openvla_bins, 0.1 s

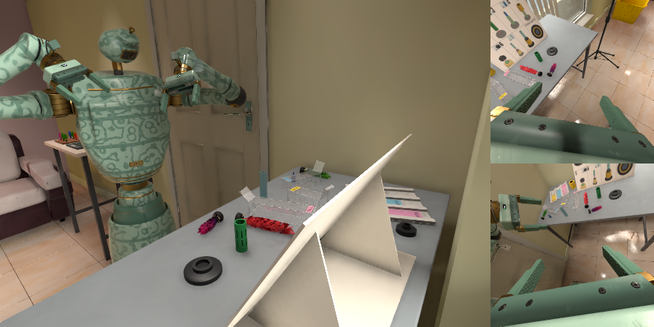R -477 -216 829, 78 62 13, -30 54 -79, 110. L -219 -194 876, -1 88 -47, -94 16 31, 110. Base. Camera 1178, -4 -95 -30

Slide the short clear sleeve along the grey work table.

128 128 128 128 128 128 255 128 128 128 128 128 128 255 130 128 128
